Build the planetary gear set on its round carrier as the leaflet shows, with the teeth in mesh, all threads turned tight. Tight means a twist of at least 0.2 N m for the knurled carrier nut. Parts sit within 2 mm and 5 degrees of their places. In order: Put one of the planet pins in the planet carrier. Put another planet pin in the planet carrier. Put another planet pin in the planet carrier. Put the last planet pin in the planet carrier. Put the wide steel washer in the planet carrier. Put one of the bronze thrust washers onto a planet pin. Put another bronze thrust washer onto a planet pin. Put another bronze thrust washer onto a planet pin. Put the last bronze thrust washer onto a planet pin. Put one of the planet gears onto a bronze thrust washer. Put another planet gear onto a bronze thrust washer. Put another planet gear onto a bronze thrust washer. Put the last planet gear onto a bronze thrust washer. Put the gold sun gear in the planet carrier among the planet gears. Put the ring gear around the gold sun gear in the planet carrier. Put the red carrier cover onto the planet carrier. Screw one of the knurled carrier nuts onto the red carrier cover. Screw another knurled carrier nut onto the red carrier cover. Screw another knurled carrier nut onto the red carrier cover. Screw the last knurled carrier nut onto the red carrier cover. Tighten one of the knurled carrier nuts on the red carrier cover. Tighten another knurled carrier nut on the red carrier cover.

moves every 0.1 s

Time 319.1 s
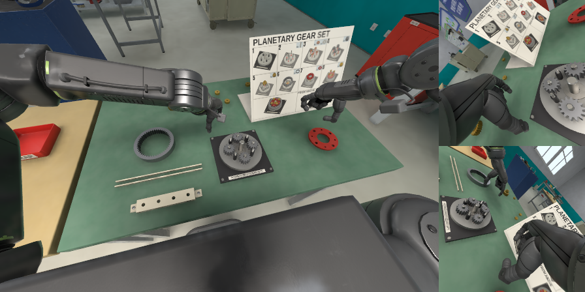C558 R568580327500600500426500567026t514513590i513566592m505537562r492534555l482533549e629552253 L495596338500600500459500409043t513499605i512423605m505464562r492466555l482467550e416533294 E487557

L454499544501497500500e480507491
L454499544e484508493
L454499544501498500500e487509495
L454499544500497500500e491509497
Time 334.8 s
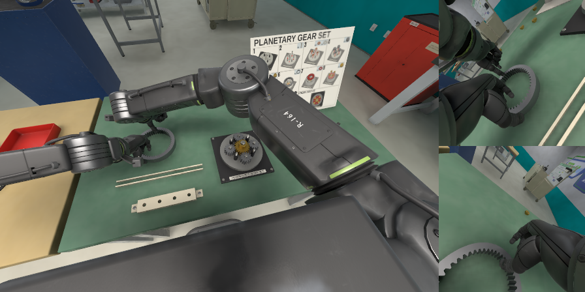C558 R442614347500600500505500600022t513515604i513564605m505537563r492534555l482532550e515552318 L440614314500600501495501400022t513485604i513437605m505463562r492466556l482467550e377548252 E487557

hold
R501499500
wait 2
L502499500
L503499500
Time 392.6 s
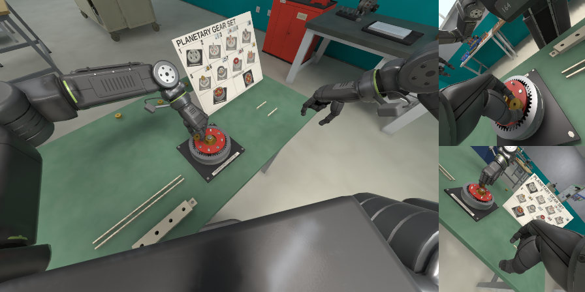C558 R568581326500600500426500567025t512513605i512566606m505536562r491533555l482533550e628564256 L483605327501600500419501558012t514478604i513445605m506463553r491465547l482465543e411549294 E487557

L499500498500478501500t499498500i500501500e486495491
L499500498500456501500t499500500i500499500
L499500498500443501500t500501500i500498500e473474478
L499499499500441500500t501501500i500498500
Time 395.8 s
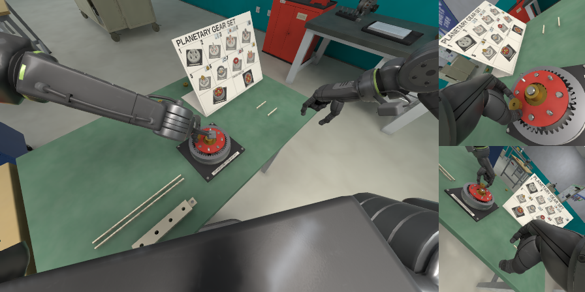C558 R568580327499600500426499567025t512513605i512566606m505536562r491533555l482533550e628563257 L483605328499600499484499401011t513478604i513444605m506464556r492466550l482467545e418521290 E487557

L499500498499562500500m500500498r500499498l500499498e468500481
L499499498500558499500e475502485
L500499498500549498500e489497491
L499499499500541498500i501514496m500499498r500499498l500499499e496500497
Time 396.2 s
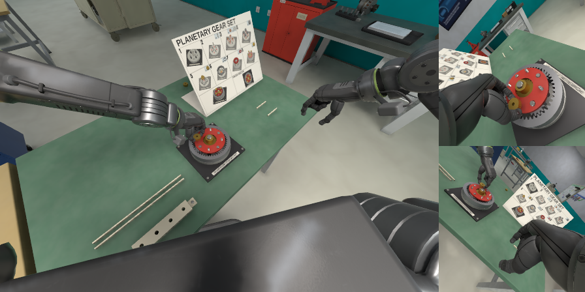C558 R568580327500600500426499567025t512513605i512566606m505536562r491533555l482533550e628563256 L483605327499600499427498432010t513476604i513444605m506464554r492465549l482466544e409520284 E487557

L500499500501537499500
L500499500501540499500
L500499500500545499500
L499499499499552498500
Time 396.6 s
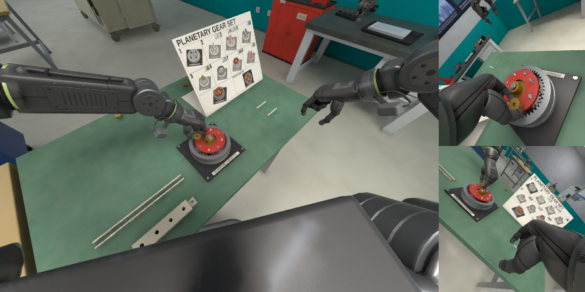C558 R568580327500600500426499567025t512513605i512566606m505536562r491533555l482533550e628563257 L483605328498600500403498475011t514478604i512445605m506463553r492464547l482465543e403532285 E487557

L500499498499557498500e502555516
L500499498499560498500
L500499498499561499500t498487496l500499500e530527524
L500499498499551499500
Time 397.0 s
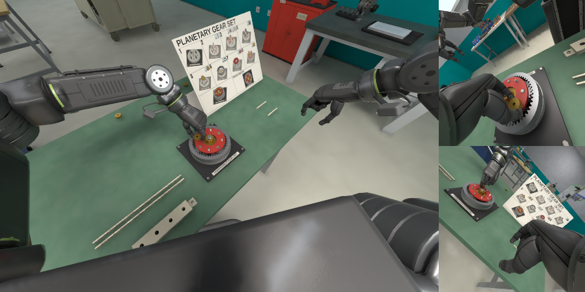C558 R568581326500600500426499567025t512513605i512566606m505536562r491533555l482533550e628564256 L482605327499600501411499545011t514477604i512444605m506463553r492464547l482465543e407548292 E487557

L500499498499531499500
L500499498500502499500t499493498i501507498
L500500498500473500500t500499500i500499500l500501500e483493489
L500500498500452500500t501500500
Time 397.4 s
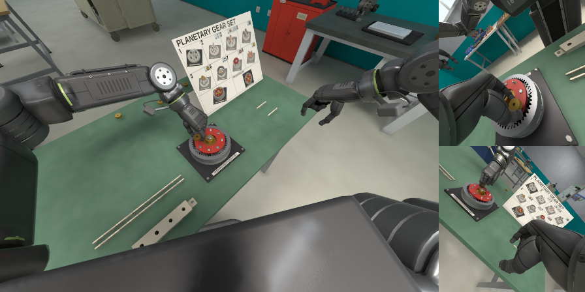C558 R568581326500600500426499567025t512513605i512566606m505536562r491533555l482533550e628564256 L483605327499600500409499542013t513479604i512444605m506463553r492464547l481465543e409549293 E487557

L500499499500442500500t501501500i500498500e474471478
L500499499500440499500t501501500i500498500
L500498499500441499500
L500498499501448499500e521427488
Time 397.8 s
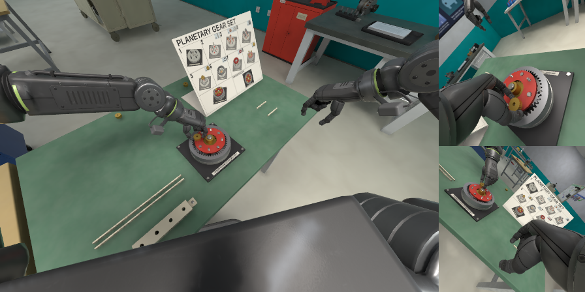C558 R568580326500600500426500567025t512513605i512566606m505536562r491533555l482533550e628564256 L483605328498600500404498472016t514480604i512441605m506463553r492464547l481466543e402536286 E487557

L500498498501459499500
L499498499501470499500e547432494
L498499498500476499500e528465496
L499499497499478500500
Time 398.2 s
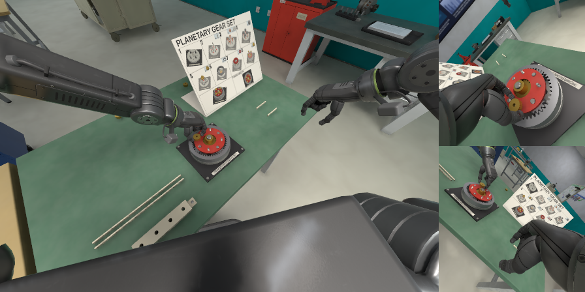C558 R568581327499600500426499567025t512513605i512566606m505536562r491533555l482533550e627563257 L482605328499600500421499439016t514481604i512441605m506463553r492464547l481466543e414514284 E487557

L499500498500477500500r500500501
L498499500500466500500m500501504r500502502l501502502
L498499501501454500500t499500500i500499500m500500505r500501505l501501504
L499498501501444500500m500500505e510519517
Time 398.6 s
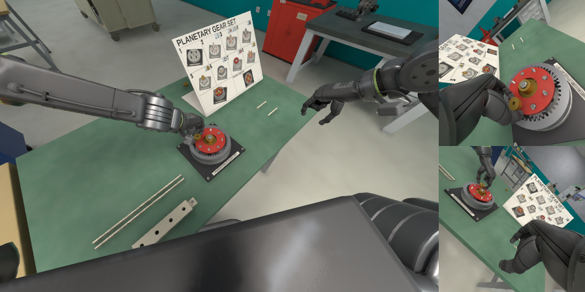C558 R568580327500600500426500567025t512513605i512566606m505536562r491533555l482533550e628563257 L483605327499600499455498411016t513480604i512441605m506463556r492466550l482467545e410521285 E487557

L500498500501440500500t499499500i500501500m499500507r500500506l500500506
L500499499501438500500t499495500i500504500e540503523
L500500498501439500500t500495500e551492520
L499500498501455501500t501500500i500505500e546487512
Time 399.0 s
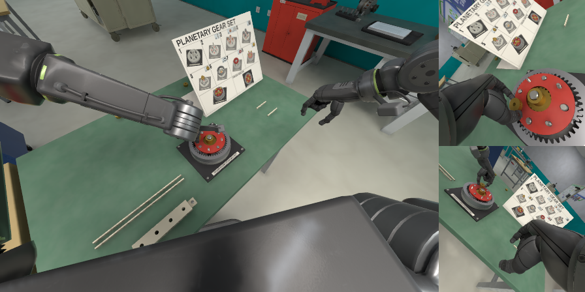C558 R568581327500600500426500567025t512513605i512566606m505536562r491533555l482533550e628563256 L482605328501600499526499403013t512479605i513443605m505464562r492466555l482467550e421523293 E487557

L499499498501476501500t501501500i500505500
Lt501494499i501505499l501500499
Lt501488497i502510497m500500498r500500498l501500498
L499500498t501483495i502514495m500500497
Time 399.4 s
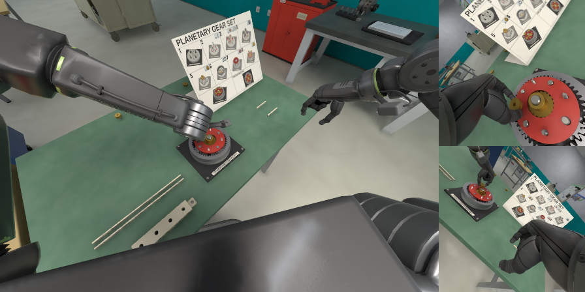C558 R568580326500600500426500567025t512513605i512566606m505536562r491533555l482533550e628563257 L482605327501600500538500408011t513478604i513444605m505463561r492466554l482467549e428520294 E487557

L499500499500501501500r500500498l500500498
L500500499500516500500t501485496i502515496m500500497r500500498l500500498
L499499499500537500500r500500498e473499489
L499499499500553500500m500500497r500500498l501500498
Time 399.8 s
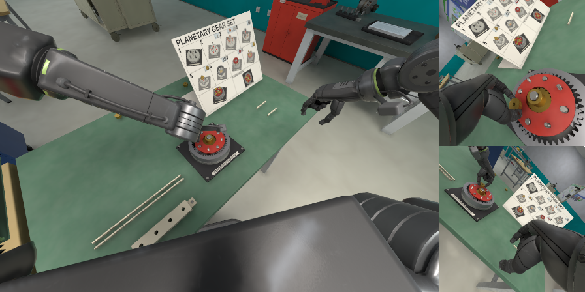C558 R568580327499600500426499567025t512513605i512566606m505536562r491533555l482533550e628563257 L482605328500600500513500401011t513477604i514445605m505463558r492466552l482467547e424520292 E487557

L499499499500559500500e460499480
L500500498500561500500i501514495m500500497r500500498l500500498
L500500498499561499500e471501483
L500500498499555499500e480501488
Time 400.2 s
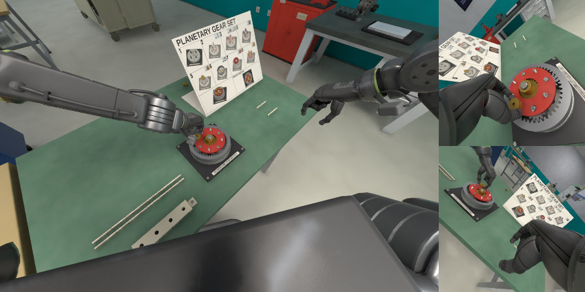C558 R568580327499600500426499567025t512513605i512566606m505536562r491533555l482533550e628563257 L483605327498600499444498418010t513477604i512444605m505463555r492466550l482467545e412520286 E487557

L499499498500545498500m500500498r500500498l500499498
L500499499501538498500e496501498
L501499500501536499500
L501499500501541499500m500499499r500499499l500499499
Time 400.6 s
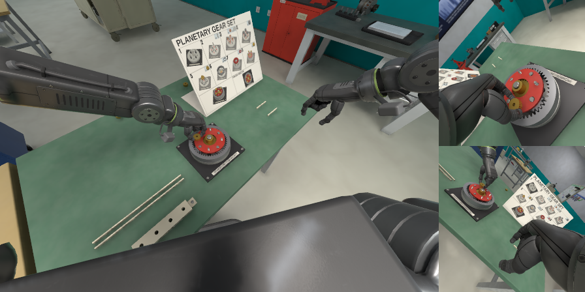C558 R568580327499600500426499567025t512513605i512566606m505536562r491533555l482533550e628564257 L483605328498600500412499453011t513478605i513445605m505463553r492466548l482466543e408521284 E487557

L500499499500548499500
L499499498499555499500e490564513
L499499498499560499500
L500499498499562499500r499499499e524535523
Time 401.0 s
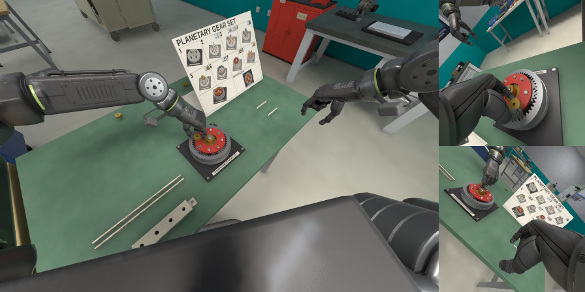C558 R568580326500600500426499567025t512513605i512566606m505536562r491533555l482533550e628563256 L483605327498600500402498517011t514477605i513445605m505462553r492465548l482465543e403543288 E487557

L500499498499560498500
L500499498499543499500
L500499498500521499500t499487497i502511497
L500499498500489501500t500495499i501504499e494496496
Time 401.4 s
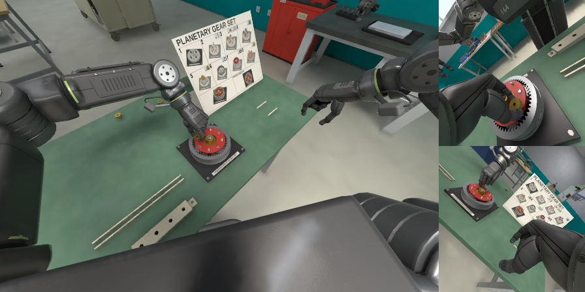C558 R568580326500600500426500567025t512513605i512566606m505536562r491533555l482533550e628563256 L483605327500600500419500558011t514478605i513445605m505462553r491464547l482465543e411549294 E487557

L500500498500463501500t500501500i500499500
L499500499500446501500i500498500e472478479
L499500499500441500500t501501500i500498500
L499499499501440499500t501501500i500498500
